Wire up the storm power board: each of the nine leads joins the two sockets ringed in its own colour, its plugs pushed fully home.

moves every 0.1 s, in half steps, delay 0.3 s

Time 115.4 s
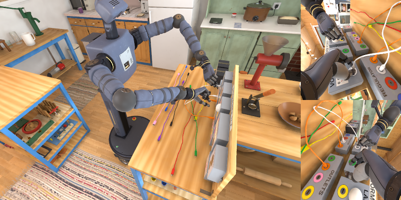C545 R575665404576557470537500593012t515527624i515566625m506543574r490540566l479539559e471605354 L598665443572562468541501591000t515464624i516442625m507455563r490457556l478458551e544596542

Lt499490497i501510497
Lt499497499i500504499
Lt500501500i500499500
Lt500502500i500498500
Lt500503500i500497500
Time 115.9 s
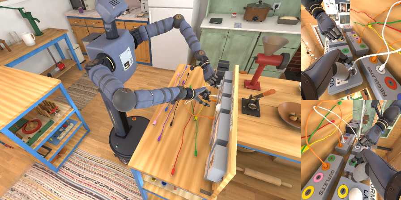C545 R575665404576557469537500593012t515527624i515566625m506543574r490540566l479539559e471605354 L598665443572562468541501591001t515464624i517442625m507455563r490457556l478458551e544596542

Lt500504500i500496500
Lt500506500i499495500m500502503r500501502l500501501
Li499496500m500501506r500502506l501502505
Li499497500m499500507r500501504l500501504
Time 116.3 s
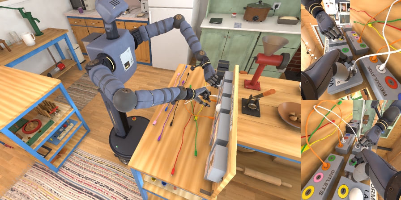C545 R576665404576557470537500593012t515527624i515566625m506543574r490540566l479539559e471605354 L599666443572561468540500591005t515467624i516439625m507455563r490457556l478458551e545597542

Lm499500507l500501503
Lm500500505r500500502l500500502
Lt500501501
Lm500500502r500500502l500500502
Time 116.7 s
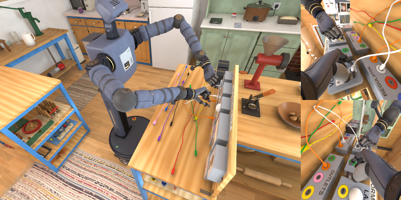C545 R575665404576557470537500593012t515527624i515566625m506543574r490540566l479539559e471605354 L599665443572561468540500591013t515472624i516434625m506456570r490459561l478460555e545597542

Lr500500502
Lr500500502l500500502
Lr500500502
Ll501500501
L498500501r500501501
L496504501498500494500l501501501
L492504503496500489500r500501501
L491506503495498487500
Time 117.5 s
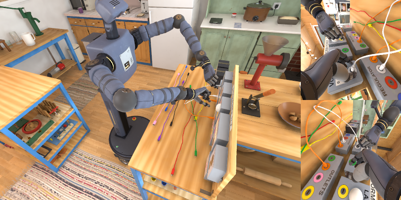C545 R575665404576557470537500593012t515527624i515566625m506543574r490540566l479539559e471605354 L599666443572561468540500591014t515473625i515433625m506457574r490459565l478460559e545597542

L493504504494498489500
L497502503496500493500
L498500501499500496500
L500500500
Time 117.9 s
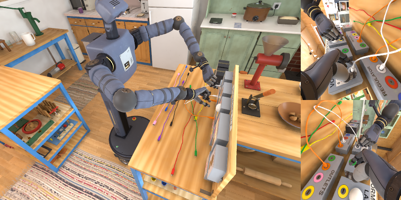C545 R575665404576557470537500593012t515527624i515566625m506543574r490540566l479539559e471605354 L598666443576556467540500592014t515473625i515433625m506457574r490460566l479461560e545601546

hold
hold
hold
Lt501494500i500505500
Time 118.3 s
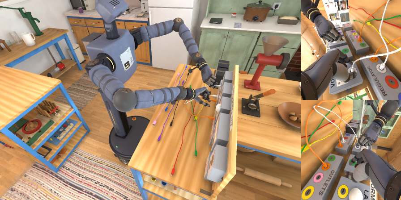C545 R575665404576557470537500593012t515527624i515566625m506543574r490540566l479539559e471605354 L597666443578553466540500592014t515473625i515433625m506457574r490460566l479461560e544604548

hold
Lt500494500i500505500
Lt500494500i500505500
Lt500495500i501505500
Li501505500
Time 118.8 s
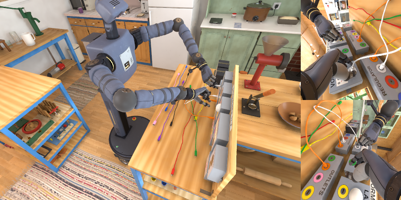C545 R575665404576557470537500593012t515527624i515566625m506543574r490540566l479539559e471605354 L598666444578553466540500592006t515468625i516437625m506457574r490460566l479461560e544604548

Lt500495498i501505498r500500499l500500499
Lt501488496i502511496m500500497r500500497l500500498
Lt501482493i502516493l501500497
Li502516493m500500497r500500497
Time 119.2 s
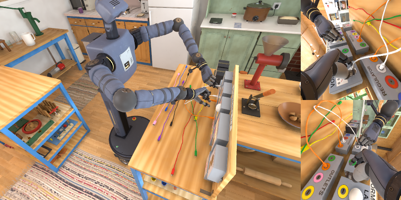C545 R575665404576557470537500593012t515527624i515566625m506543574r490540566l479539559e471605354 L598666444578553466540500592002t515465625i516441626m506456574r490460566l479461560e544604548

Lt502482494i503517494m500500497r500500497l501500497
Lm500500497r500500497
Lm500500497r500500497l500500498
Li502517493m500500497r500500497l500500498
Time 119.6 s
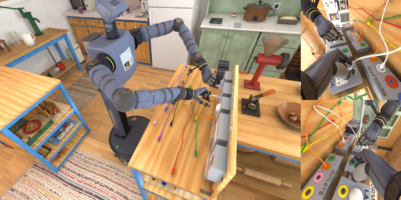C545 R576665404576557470537500593012t515527624i515566625m506543574r490540566l479539559e471605354 L598666444578553466540500592000t515464624i516441625m506456571r490460563l479461557e544604548

hold
Lm500500497r500499498l500499498
hold
Lm500500497r499499498
hold
Lm500499498r499499499l500499499
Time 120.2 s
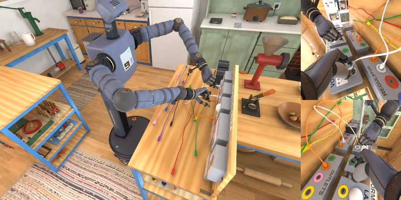C545 R576665404576557470537500593012t515527624i515566625m506543574r490540566l479539559e471605354 L598666444578553466540500592000t515464625i517442625m506456566r491460558l479461553e544604548

hold
L499498498501498504500t504474488i504525488m500499500r500498500l500499499
L501496496503496509500t505466482i506533482r500498500
L502492495505494513500t505465482r500499499
L505492496507492514500i507534481l500499500
L508492497506494511500
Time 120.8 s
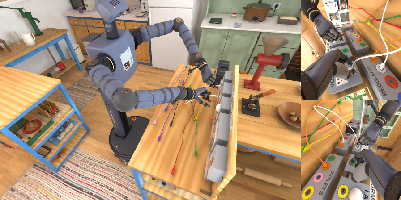C545 R576665404576557470537500593012t515527624i515566625m506543574r490540566l479539559e471605354 L598666444578554467539500592000t515464624i516442625m506455563r490458557l478459551e544603547

hold
L506498500501498502500
hold
hold
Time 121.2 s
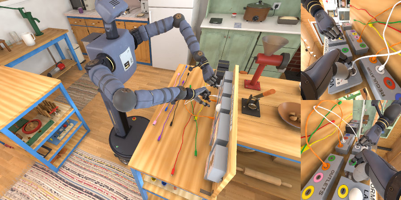C545 R575665404576557469537500593012t515527624i515566625m506543574r490540566l479539559e471605354 L598665443573562472535500594000t516463624i516442625m506455563r490457556l478458551e544594541

L509500501499504498500
L511500502499508498500
L513500502499510498500
L513500502499510498500
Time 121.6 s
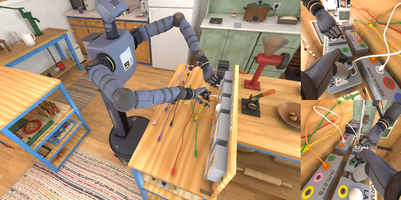C545 R575665404576557470537500593012t515527624i515566625m506543574r490540566l479539559e471605354 L598665443573563473535500594000t516463624i516442625m506455563r490457556l478458551e544593540

L513500502
hold
hold
L514502497
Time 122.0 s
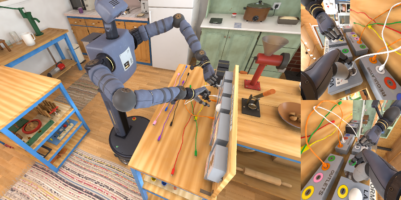C545 R575665404576557470537500593012t515527624i515566625m506543574r490540566l479539559e471605354 L598665443571563467542500591000t517463624i516442625m506455563r490457556l478458551e544595542

L515502495500498500500
L519500493
L521498495499500498500
L526500495499502498500t501466483
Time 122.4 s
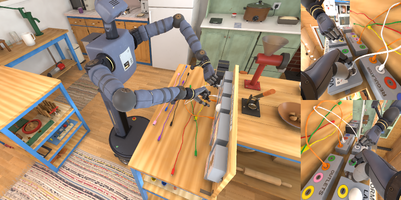C545 R575665404576557469537500593012t515527624i515566625m506543574r490540566l479539559e471605354 L598666443570563467542500591000t517463624i516442625m506455563r490457556l478458551e544596542

L528502497499502498500
L529502498t501466482
hold
hold
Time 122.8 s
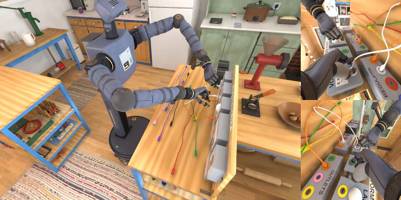C545 R575665404576557469537500593012t515527624i515566625m506543574r490540566l479539559e471605354 L599665442569563466544501590000t520462624i516442625m506455563r490457556l478458551e545596541

hold
hold
hold
L522500501500498500500
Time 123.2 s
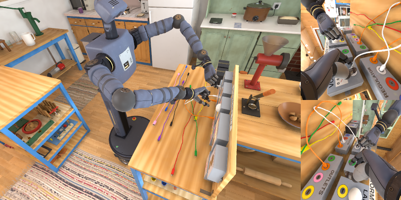C545 R575665404576557469537500593012t515527624i515566625m506543574r490540566l479539559e471605354 L599665442569563465545501589000t521461623i516441625m506455563r490457556l478458551e545596541

L520498502503498501500
L520498502503498503500
L518498502
hold
hold
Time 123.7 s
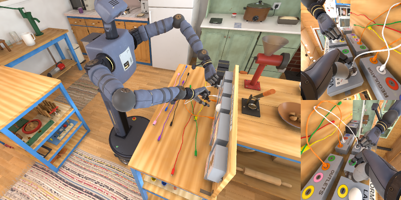C545 R575665404576557469537500593012t515527624i515566625m506543574r490540566l479539559e471605354 L599665442568564465545500589000t521461623i516441625m506455563r490457556l478458551e545595540

hold
L519502506500508500500
L522502509500518500500
L524502509500514500500
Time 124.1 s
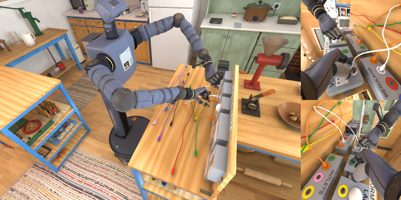C545 R575665404576557469537500593012t515527624i515566625m506543574r490540566l479539559e471605354 L599665442567566466545500589000t521461623i516441625m506455563r490457556l478458551e545594539

L525502504500506500500
hold
hold
hold
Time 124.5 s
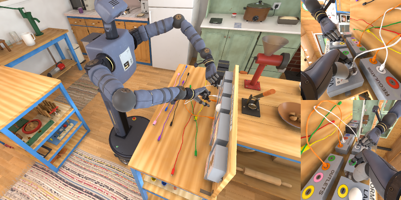C545 R575665404576557470537500593012t515527624i515566625m506543574r490540566l479539559e471605354 L599665443563566459554501584000t521461623i516440625m506455563r490457556l478458551e545596540

L523502500499496496500
L525502498499494496500
L527504499499496498500
L529504498499500498500
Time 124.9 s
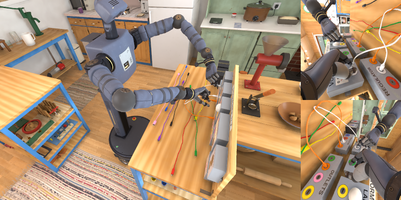C545 R575665404576557470537500593012t515527624i515566625m506543574r490540566l479539559e471605354 L599665443562567459555501584000t521460623i516440626m506455563r490457556l478458551e545596540

L531504498
L533502497501500496500
L527504499501500497500
hold
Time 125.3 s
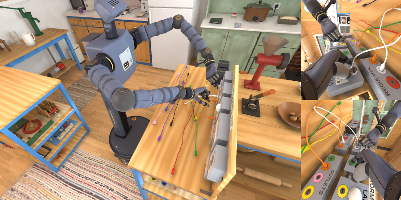C545 R575664404576557469537500593012t515527624i515566625m506543574r490540566l479539559e471605354 L600665443562566458555501583000t522460623i516440626m506455563r490457556l478458551e545597540

hold
L517504500
L509502501
L503502501
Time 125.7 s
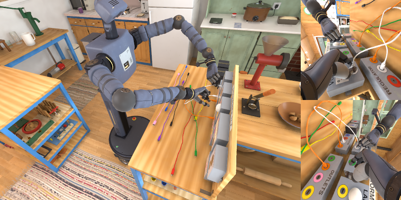C545 R575665404576557469537500593012t515527624i515566625m506543574r490540566l479539559e471605354 L601665443561566457557501582000t523459623i516440626m506455563r490457556l478458551e545597539

L497500503
hold
L498500501
Lt499472486i507533483m500500499
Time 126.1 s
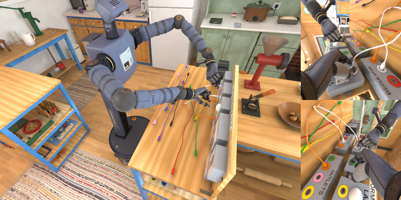C545 R575665404576557470537500593012t515527624i515566625m506543574r490540566l479539559e471605354 L600665443562566458556500583000t522460623i515440626m506455563r490457556l478458551e545597540

Lt498479491i505526489r500499499l500500499
Rt500498500i500503500 Lt498487495i503517494
Lt499495498i501506498l501500500
Lt500500499i500499500m500500501r500501501l500500501
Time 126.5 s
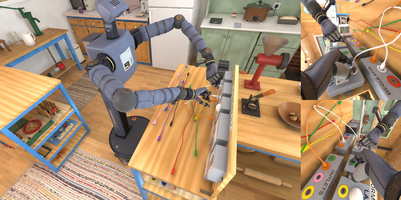C545 R576665404576557470537500593012t515527624i515566625m506543574r490540566l479539559e471605354 L600665443563566458556500583000t521460623i515440626m507455562r490457556l478458551e545596540

Lt500501500i500498500
Lt500502500i500498500
Lt500504500i500497500
Lt497511500i499492499m500502503r500502503l500500502
Lt496510501i500494499m500501503r500502506l501502505
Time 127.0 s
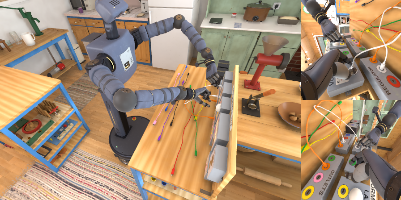C545 R576665404576557470537500593015t515525624i515568625m506543574r490540566l479539559e471605354 L600665443563566458555500583001t521462623i515437626m507455563r490457556l477458551e545596540

Lt496508501i500498500m500501507r500500505l502503504
Lt497503501i500501500m500500506r500500503l501502504
R496498501 L494498502m500500503r500500502l500500503
R474494511 L472492512t498501500m500500502r500500502
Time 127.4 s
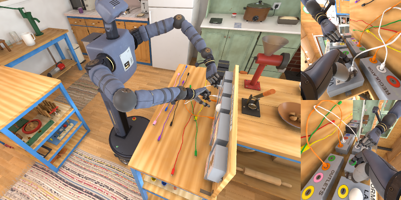C545 R575665404576557470537500593015t515525624i515568625m506543574r490540566l479539559e471605354 L600665443563566458556500583013t519471624i515431625m507456565r490459559l477459553e545596541

R454490520500504500500 L450488526500496500500m500500502r500500502l500500502
R451492523503516501500 L443490549499486503500r500500502
R460500520507528502500 L450496570498476505500m500500502
R476508517507534502500 L470504580498470505500m500500502r500501501l501500501
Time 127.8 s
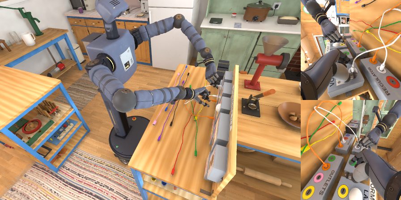C545 R574665405576558470537500593015t515525624i515568625m506543574r490540566l479539559e469605353 L598664444563566458556500583016t516474625i515431625m507456571r490459563l478460558e544595542

R487510513507534502500 L491512579499466504500
R493510509507534502500 L499516577500464506500r500500501
R494510506507534502500e528518520 L498516575498464507500
R494512506508534504500e531514523 L496514575498462507500
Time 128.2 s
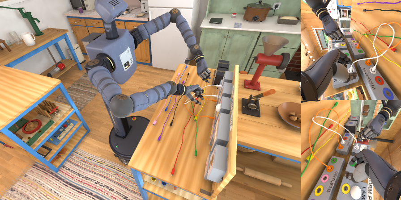C545 R565665408569560459553497585015t515525624i515568625m506543574r490540566l479539559e468611352 L588663458567566467542502591016t515475624i515431625m507457573r490459565l478461559e538590557

R496510508507534502500e534516526 L499512577498462507500e473510550
R498512507507534502500e533518529 L505512575499464504500e473522550
R500512506507534502500e534516531 L508514573499464504500e474530547
R499512504508534504500 L514516571500464506500e475536545
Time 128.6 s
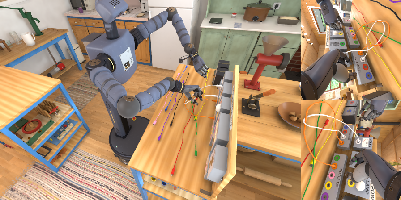C545 R563667409556564447573494568015t515525624i515568625m506543574r490540566l479539559e473615356 L588667475570569486515505599016t515475624i515431625m507457574r490460566l479461560e533590567

R499512504508534504500 L517514568500464506500e476538540
R501512504507534502500 L523514566498464505500e479540532
R499514504507534502500 L527512565498462505500e483538525
R501514504505534502500 L531512565499462504500e484534522
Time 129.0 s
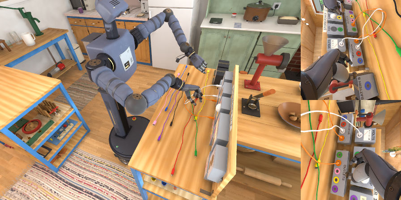C545 R562670410540568438588492547015t515525624i515568625m506543574r490540566l479539559e480619362 L590670492569572504488506599016t515475624i515431625m507457574r490460566l479461560e527596578

R501514502506534504500 L533514565500464506500e487534517
R501514502508534504500 L535512564498464505500e491528511
R503514501507534502500 L532514563498464505500e496520506
R503514503507534502500 L533514565499464504500
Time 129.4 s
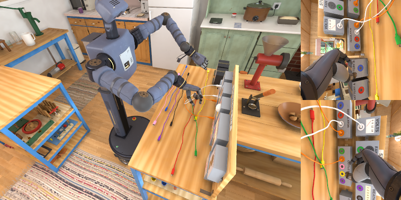C545 R561673411522572434597492523015t515525624i515568625m506543574r490540566l479539559e486623369 L595673507562575521461506592016t515475624i515431625m507457574r490460566l479461560e523604584

R503518501507534502500 L533514565500464506500
R504518501507534502500 L534512562499462504500
R506522498507534502500 L534514560499462504500
R508524497508534504500 L537520557499464504500
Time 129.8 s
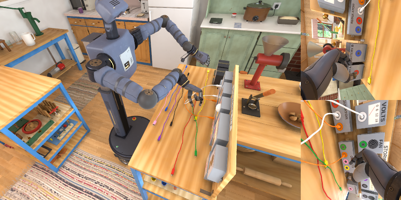C545 R561676411503576435600494497015t515525624i515568625m506543574r490540566l479539559e491627377 L602676522551578536438505578016t515475624i515431625m507457574r490460566l479461560e521609586

R509526497508534504500 L540530548498464505500
R514534497507532502500 L540540529498468505500e537502460
R517540494506528500500 L536548513499474504500
R518538492504520501500 L528542501501482502500
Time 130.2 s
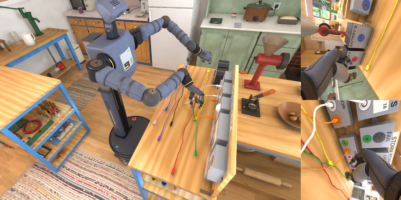C545 R561681411485579441596497471015t515525624i515568625m506543574r490540566l479539559e495631385 L609680536536580547418503558016t515475624i515431625m507457574r490460566l479461560e524610584

R516528492503512501500 L517534494501488502500
R507514496500506500500 L509516495500494500500
R502504499
hold
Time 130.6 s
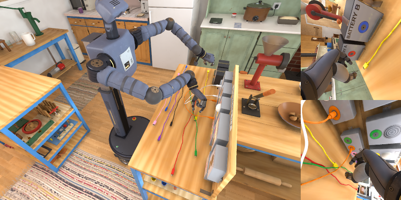C545 R565689411473582449588500452015t515525624i515568625m506543574r490540566l479539559e497636393 L616689540523582552408500540016t515475624i515431625m507457574r490460566l479461560e531611575

hold
R500518500488500508500 L499518498515500495500
R500538500475500515500 L499538496528498490500
R499546504470498517500 L500546494533498486500
